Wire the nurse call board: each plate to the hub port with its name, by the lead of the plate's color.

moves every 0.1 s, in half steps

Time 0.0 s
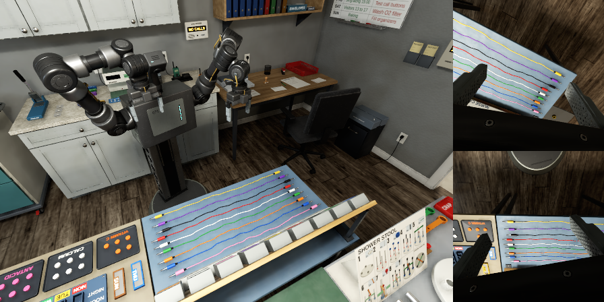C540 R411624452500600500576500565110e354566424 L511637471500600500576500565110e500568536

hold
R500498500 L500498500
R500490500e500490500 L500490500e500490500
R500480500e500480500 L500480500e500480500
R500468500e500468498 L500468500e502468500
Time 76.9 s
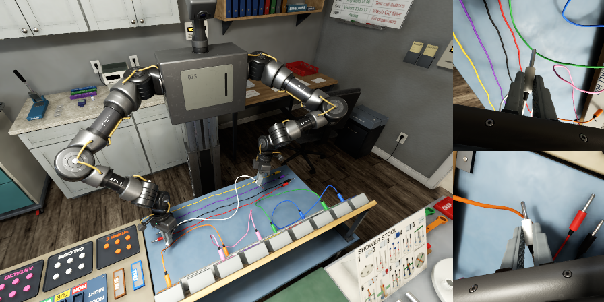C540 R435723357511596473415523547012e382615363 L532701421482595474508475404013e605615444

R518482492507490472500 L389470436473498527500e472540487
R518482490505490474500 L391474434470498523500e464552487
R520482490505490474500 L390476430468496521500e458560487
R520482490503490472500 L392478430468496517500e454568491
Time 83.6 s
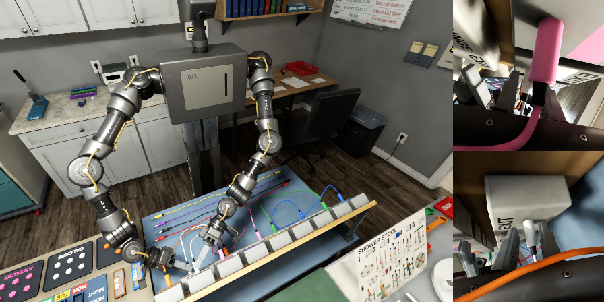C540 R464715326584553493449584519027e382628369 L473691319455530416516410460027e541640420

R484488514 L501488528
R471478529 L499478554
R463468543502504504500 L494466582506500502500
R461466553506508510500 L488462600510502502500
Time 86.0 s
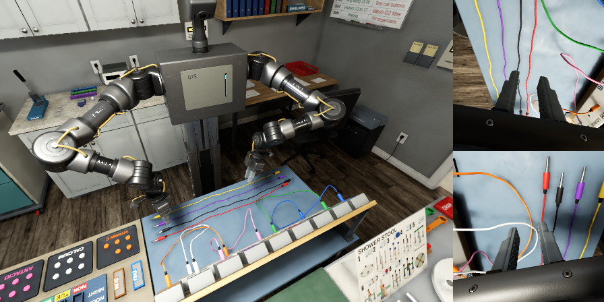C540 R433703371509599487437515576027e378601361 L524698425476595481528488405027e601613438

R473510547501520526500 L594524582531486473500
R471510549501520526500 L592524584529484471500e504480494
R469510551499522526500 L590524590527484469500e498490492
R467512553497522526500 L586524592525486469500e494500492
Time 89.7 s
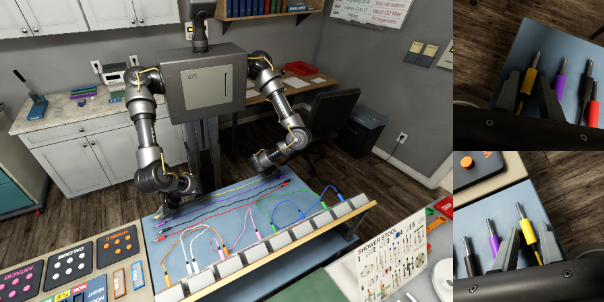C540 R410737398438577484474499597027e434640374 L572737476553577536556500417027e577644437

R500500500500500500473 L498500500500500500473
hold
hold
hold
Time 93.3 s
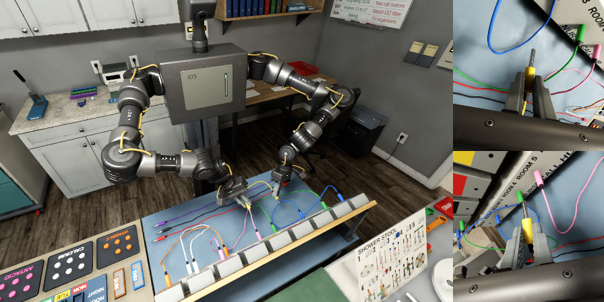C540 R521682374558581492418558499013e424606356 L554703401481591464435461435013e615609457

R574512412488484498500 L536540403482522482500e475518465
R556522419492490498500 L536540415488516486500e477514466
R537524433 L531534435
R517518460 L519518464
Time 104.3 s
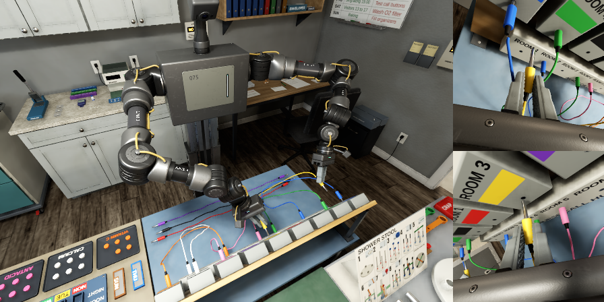C540 R533687358558581491419558490013e433607358 L601682406494587451424464446013e627592492

L494494494
L498494490
L500496490
L502496492
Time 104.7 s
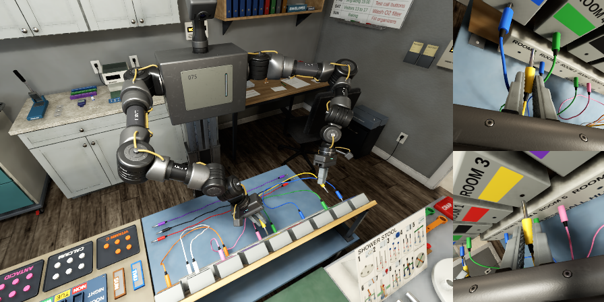C540 R532686358559580491419558490013e433607358 L601682404491588453424463446013e627592489

L506498492
hold
R500500500
hold
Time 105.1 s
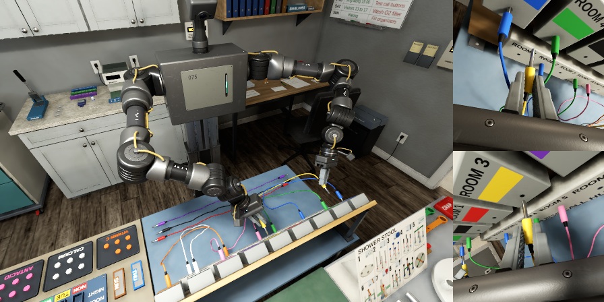C540 R532686358559580491419558490013e433607358 L602682403491588453425463446013e627592488

hold
hold
L510488494
L522474488
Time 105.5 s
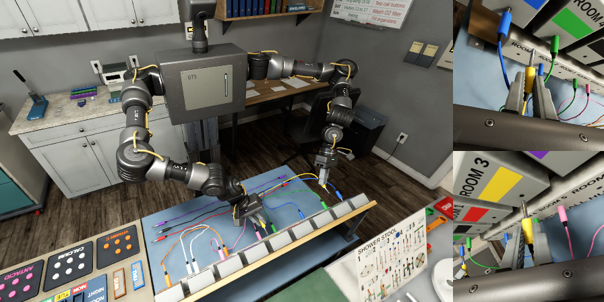C540 R532686358559580491419558490013e433607358 L602681403491588453424463446013e627592488

L538462479
L545458475
L545464471
L541470471
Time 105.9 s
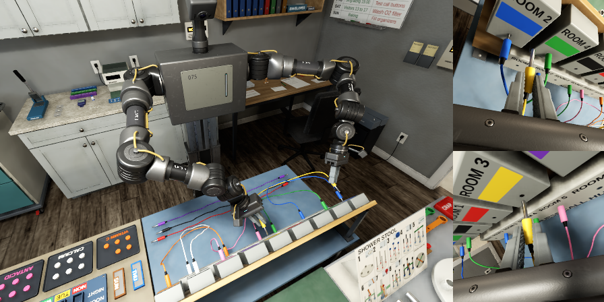C540 R532686358559580491419558490013e433607358 L610673398491588453425463446013e627589487

L526484481
L512492492
hold
hold
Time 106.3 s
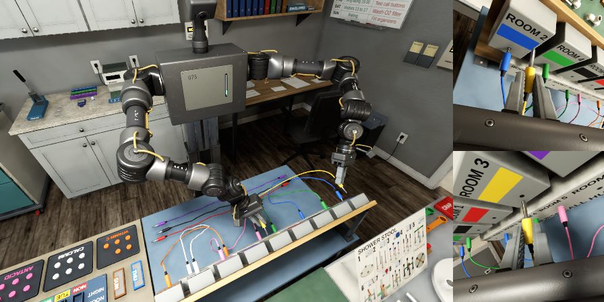C540 R532686358559580491419558490013e433607358 L614671396491588453424463446013e627588486

hold
hold
R500500500
L498502498
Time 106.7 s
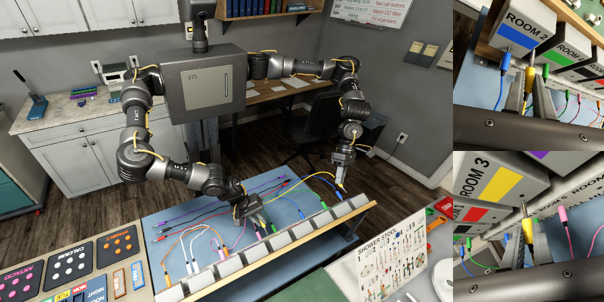C540 R532686358559580491419558490013e433607358 L614671396491588453424463446013e627588486

hold
hold
hold
hold
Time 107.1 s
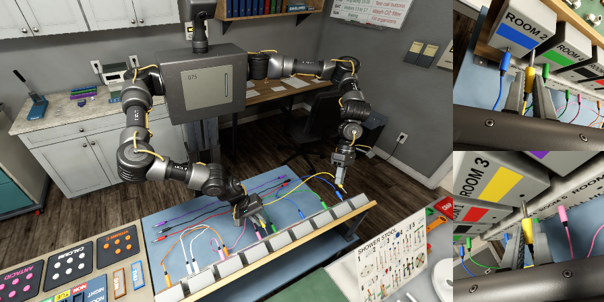C540 R532686358559580491419558490013e433607358 L613672396491588453425463446013e627588486

hold
L482494498508502508500
L460488497514502516500
L426490494514502514500e493486460
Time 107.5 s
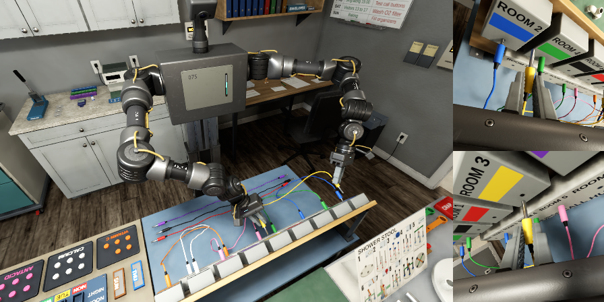C540 R532686358559580491419558490013e433607358 L609670395485590458427462444013e626587483

L402500492e493492456
L384512491e491504456
L382524491e487516446
L386544494e485528442
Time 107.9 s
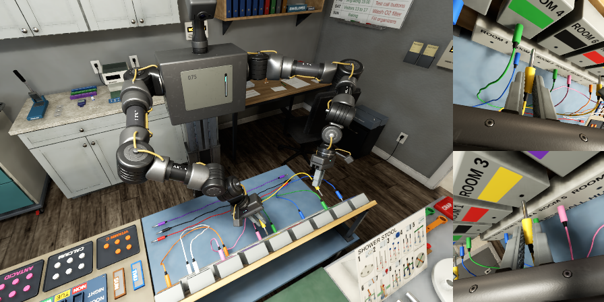C540 R532686358559580491419558490013e433607358 L587674393484590460427462444013e625588474

L394556494e479536436
L404574496e477552440
L414584498e473558443
L428594496e469568449
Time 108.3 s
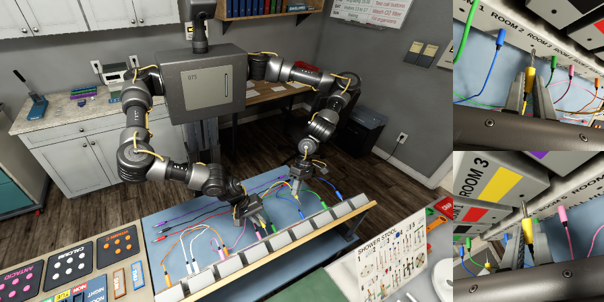C540 R532686358559580491419558490013e433607358 L568688392484590460427462444013e620597462

L442596489e467570455
L460594481e465568461
L475586475e467558467
L489566472
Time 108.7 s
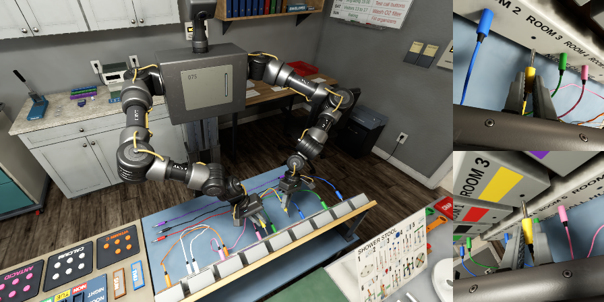C540 R532686358559580491419558490013e433607358 L561706388484590460427462444013e613609453

L496546478
L500522486
hold
hold
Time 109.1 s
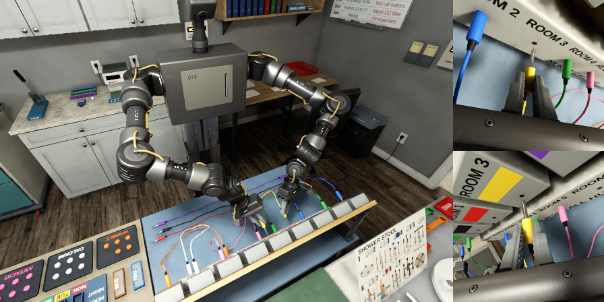C540 R532686358559580491419558490013e433607358 L561711386484590460427462444013e610614451

hold
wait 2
R500500500
R502502498502500500500 L502502498
R506504494 L506504494500502502500
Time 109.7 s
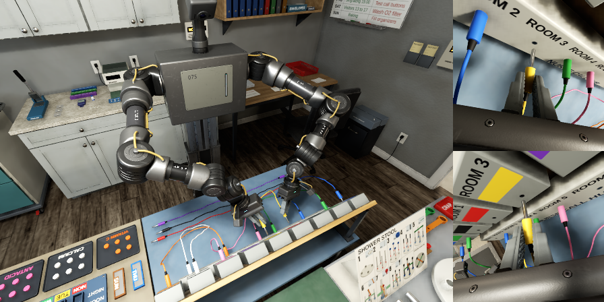C540 R532686358559580491419558490013e433607358 L561711386484590460427462444013e611614451

R510508488 L508508486
R512510482 L512510480
R511512476 L511512476
R511512474 L513512474
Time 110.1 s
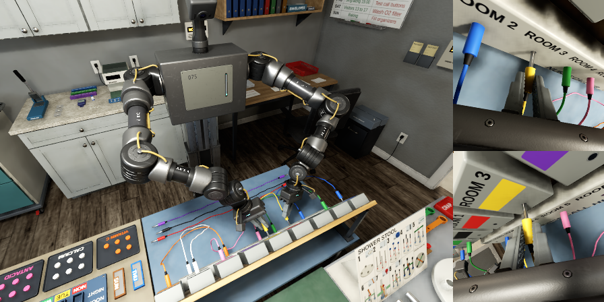C540 R534688355559581492419558491013e435608359 L563713382483590460426461444013e609615449

R511514474500500500500 L513514474
R513514472 L513514472
R513516468 L515516470
R517518464 L517518464
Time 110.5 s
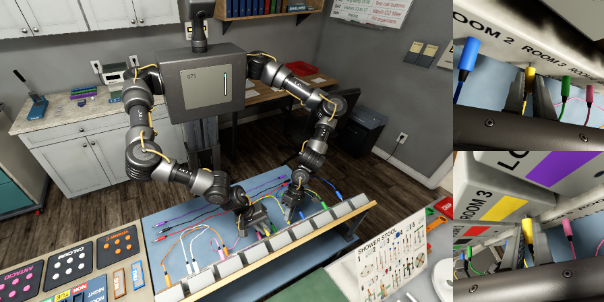C540 R536690352559581493419558490013e438610360 L565714379482590460426461445013e607616447

R515518464 L517518464
R511514472500502500500 L513514470
R513514470498502500500 L513514472498498498500
R513514470500502502500 L513512472
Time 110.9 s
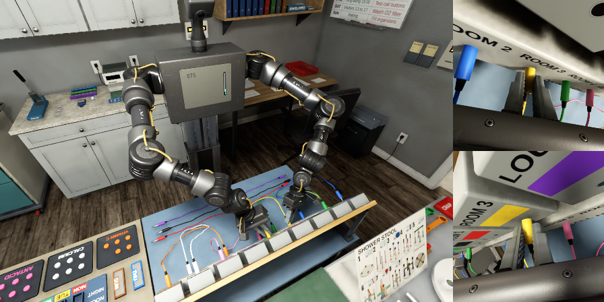C540 R536691351559581495419558490013e440610361 L565715378482590461426461444013e606616445

R508510480 L510508480500498498500
R502504490 L504502492500498500500
R500502496500502500500 L502500498
R496500500 L500498502
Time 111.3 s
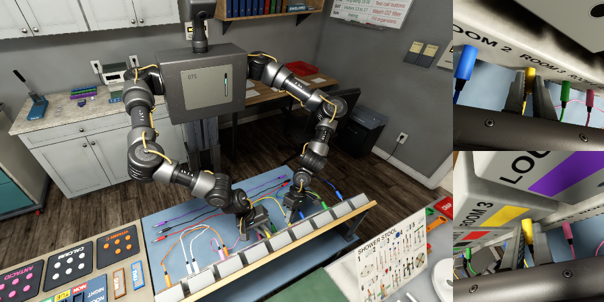C540 R536691350558581496419558490013e439610360 L565715378482591462426462444013e607616446

R496498500
R498498500 L500496502
hold
hold
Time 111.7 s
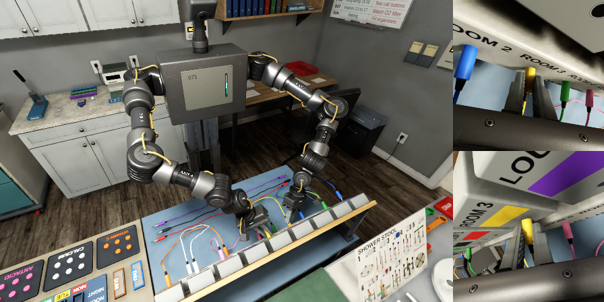C540 R536691350558581496419558491013e439610360 L565715378482591462427462444013e607616447

R498500500500500500514 L500498502500500500514
hold
hold
hold
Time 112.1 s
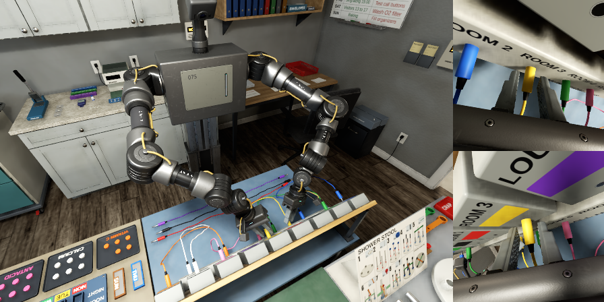C540 R536691351558581496419558490027e438610360 L565715378482591462427461444027e607616447

R498498502 L500498502
R488486512 L498488510
R475470529 L494472522
R457454553502504504500 L495448534
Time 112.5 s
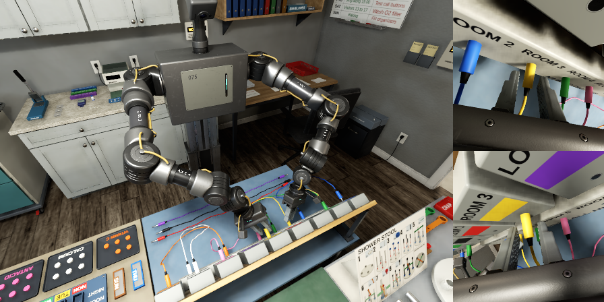C540 R534688353558581495419558491027e436608359 L565713380482591462427462444027e609614448

R444446573506508508500 L495430540
R432456583510514512500 L503420534500500498500
R422478586514516516500e470470489 L513418524
R416500584516520520500e480480492 L524418509502500498500
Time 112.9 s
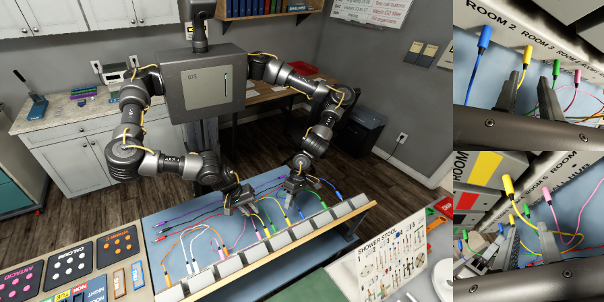C540 R519680370551586496414551502027e427601355 L566696387483591461426462444027e616603455

R410510580517524524500 L534420501502502496500
R404520576517526526500 L544422497504502496500e516440514
R401522568515528528500 L548426495504502496500e514440514
R397528556513528528500 L558434497502502494500e514446520
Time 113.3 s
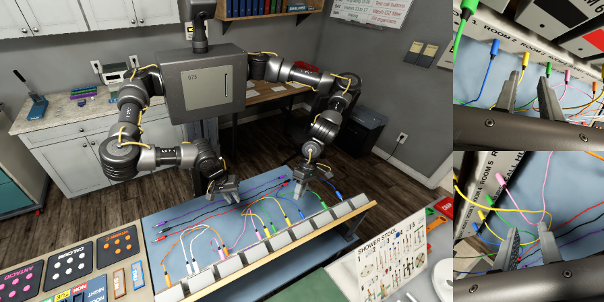C540 R501683384535594497409535523027e426601355 L574681386485592463425465444027e619592458

R395530544511530528500 L566442501502504492500
R393536526511530528500 L578454508502504492500
R394536514509532530500 L582464512504504492500
R394538502507532530500 L584478518504502492500
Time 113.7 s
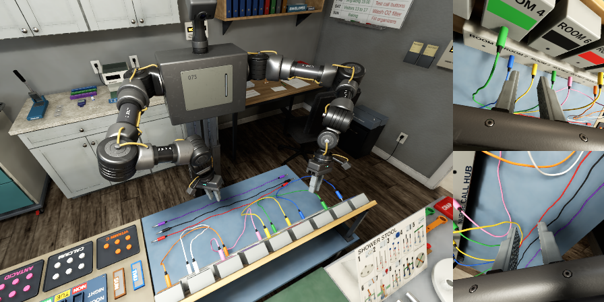C540 R483689388520598498411519540027e423602355 L588673388488593464422469446027e622587464

R398536496503532528500 L584486522504502494500
R398538490501532528500e484494496 L585496528502504494500
R398538490499532528500e492488496 L587500530502504492500
R398538490497532526500e492492498 L585508532502502492500
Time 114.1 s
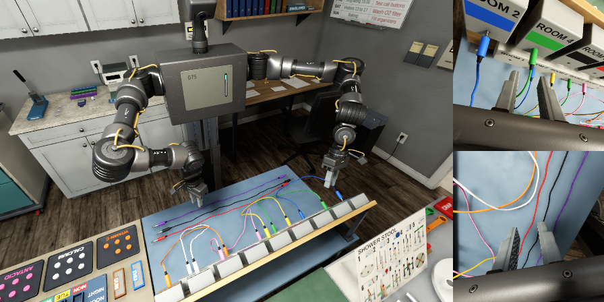C540 R463696386501600496419503559027e420601355 L604671393492594466419474447027e624585472

R396538494495532526500 L583518532502502494500
R394536500491530526500 L571532524502502494500
R390536506489530526500e504518504 L558546515
R390538514487530524500e512518504 L532554499
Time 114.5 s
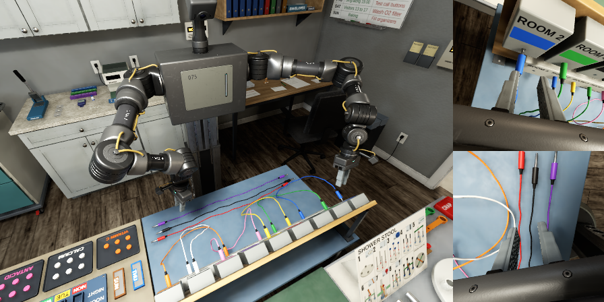C540 R442704386483598492434494575027e418605355 L618677398495595468418478448027e625587477

R388540516484532522500e508530508 L512554490500500498500
R400552516482530520500 L498548484
R412564510478528518500 L496540486
R440562503480522516500 L498530488
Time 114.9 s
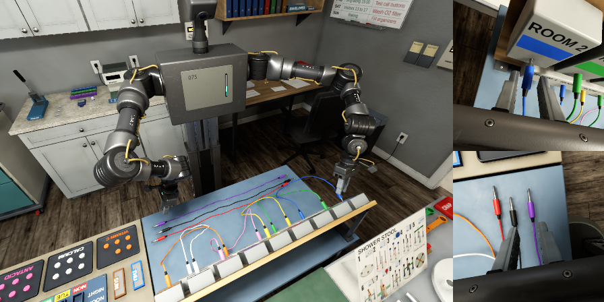C540 R422714389467593486452496587027e419614357 L620687395496595468418478448027e624592473

R468546499486516510500 L498522492
R490524496492510506500
hold
L500500500
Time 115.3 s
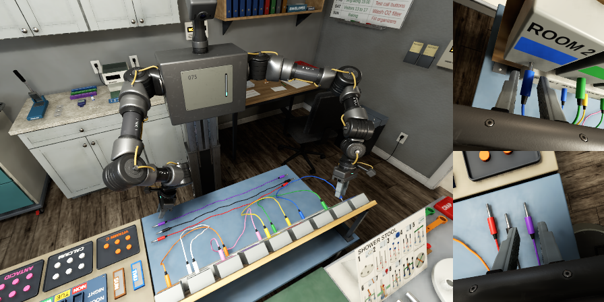C540 R418720389461590483459500591027e421620360 L620689394496595468418478448027e624594471

R500500500
hold
hold
R500500500
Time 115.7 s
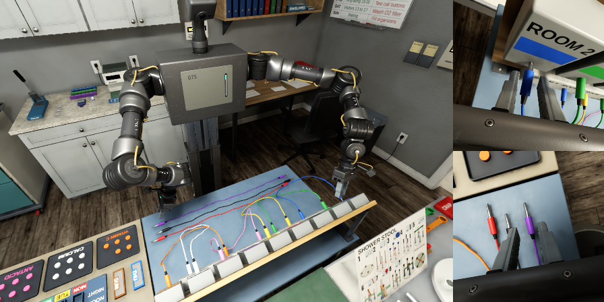C540 R418720389461590483459500591027e421620360 L619689394496595468418478448027e624594471

L502498502
hold
hold
hold
L500500500500500500473
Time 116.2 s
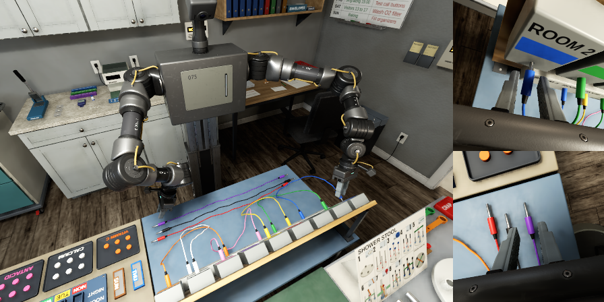C540 R418720389461590483459500591027e421620360 L620689394496595468418478448027e624594471

hold
hold
hold
hold
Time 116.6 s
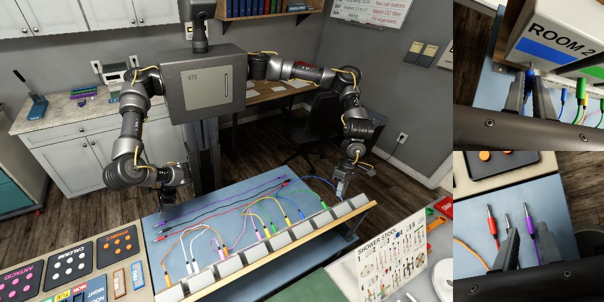C540 R418720389461590483459500591027e421620360 L620689394496595468418478448013e624594471

hold
L500500498
L502502496
L506506488
L510512478
L513516470
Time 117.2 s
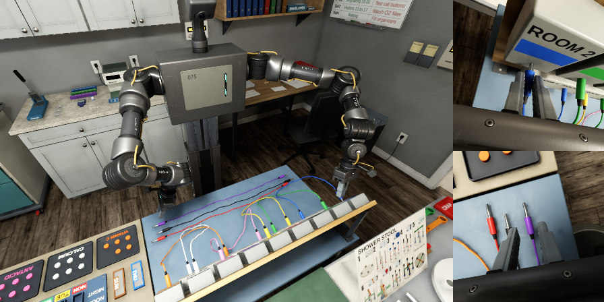C540 R418720389461590483459500591027e421620360 L620690394495595469418478448013e623594469

L515516466
L517518464
R504502494 L515516468498500498500
L511512476498500500500
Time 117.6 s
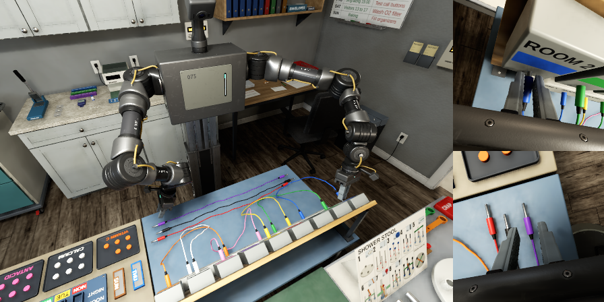C540 R418720389461590483459500591027e421620360 L621691391494595470418478448013e622595466

L502502494
L498496504498500500500
L494494508
R502500500 L494492512
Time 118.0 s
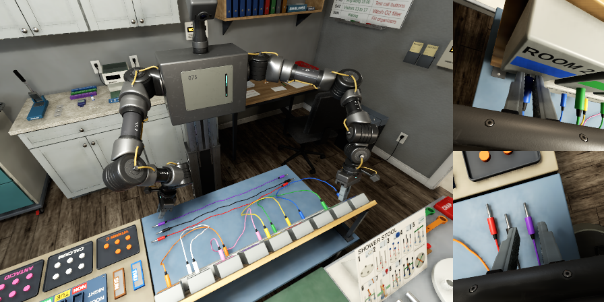C540 R418720388461590483459499591027e420620360 L621691391494595470417478448013e622595466

hold
hold
hold
L496496504500500500500 B500500500
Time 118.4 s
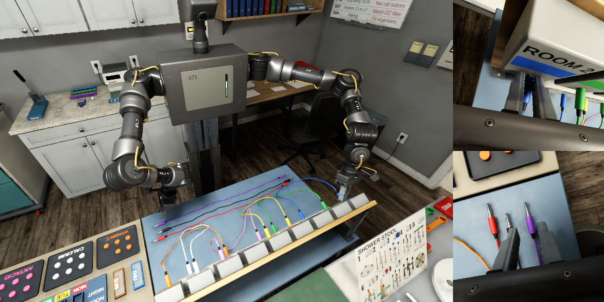C540 R418720388461590483459499591027e421620360 L621691391495595469417478448013e622595467

hold
hold
R498500500
L498498502500500500500
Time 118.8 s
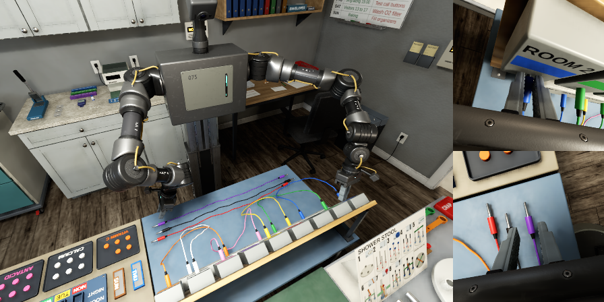C540 R418720388461590483459499591027e421620360 L621691391495595469417478448013e622595467

hold
hold
hold
L500500500
hold
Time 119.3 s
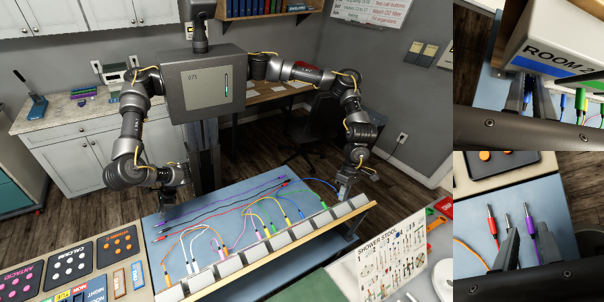C540 R418720388461590483459500591027e420620360 L621691391495595469417478448013e622595467

hold
hold
L500500500500500500510
L500500500500500500507
hold
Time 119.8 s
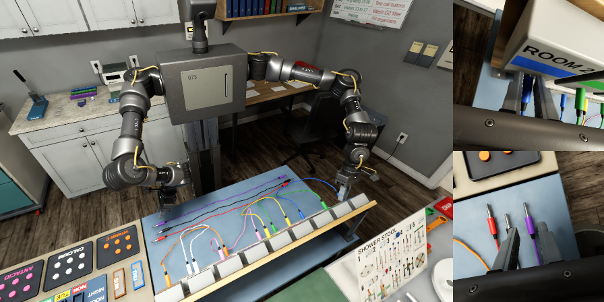C540 R418720388461590483459500591027e420620360 L621691391495595469417478448023e622595467

hold
L498498500
L494492510
L488484522
